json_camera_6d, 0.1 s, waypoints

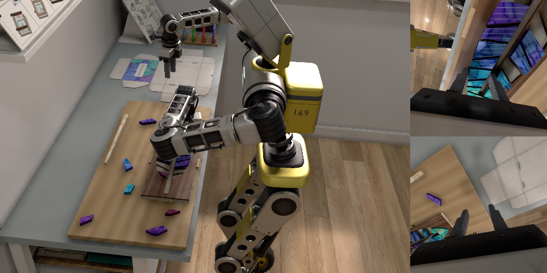R -142 -265 1888, -3 80 60, 34 -55 76, 45. L -73 23 1708, -3 80 60, -99 4 -10, 47. Base. Camera 1097, 3 -80 -60
{"right": {"position": [-0.142, -0.265, 1.888], "rotation": [-0.938, -0.232, 0.257, 0.345, -0.553, 0.758], "gripper": 0.045}, "left": {"position": [-0.073, 0.023, 1.708], "rotation": [0.100, 0.597, -0.796, -0.995, 0.039, -0.095], "gripper": 0.047}, "base": [0.000, 0.000, 0.000]}

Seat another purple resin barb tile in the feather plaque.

{"right": {"position": [-0.142, -0.264, 1.888], "rotation": [-0.941, -0.227, 0.250, 0.336, -0.555, 0.761], "gripper": 0.045}, "left": {"position": [-0.073, 0.014, 1.700], "rotation": [0.103, 0.596, -0.796, -0.994, 0.035, -0.103], "gripper": 0.047}, "base": [0.000, 0.000, 0.001]}
